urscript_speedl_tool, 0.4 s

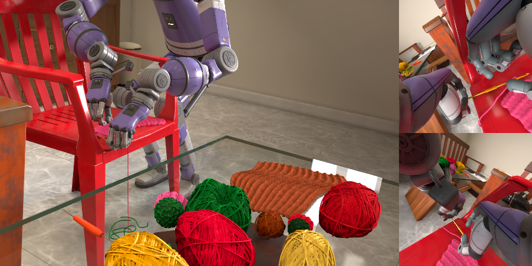R -242 374 1161, 16 98 -10, -9 -8 -99, 10, tips 17 29 106, 17 65 108, 7 43 74, -10 40 66. L -191 422 1093, -10 100 1, 47 3 88, 0, tips 17 -39 106, 20 -50 108, 6 -44 66, -10 -42 58. Camera 836, 2 31 95, 100 -8 0

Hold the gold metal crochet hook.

speedl(in_tool([-0.004, -0.003, -0.026, 0.01, -0.03, 0.04]), a=5) # right
rq_move(227) # right
set_thumb([0.000, 0.000, 0.000]) # right
set_index([0.000, 0.000, 0.000]) # right
set_middle([0.000, 0.000, 0.000]) # right
set_ring([0.000, 0.000, 0.000]) # right
speedl(in_tool([0.000, 0.000, 0.000, 0.00, 0.00, 0.00]), a=5) # left
rq_move(255) # left
set_thumb([0.000, 0.000, 0.000]) # left
set_index([0.000, 0.000, 0.000]) # left
set_middle([0.000, 0.000, 0.000]) # left
set_ring([0.000, 0.000, 0.000]) # left
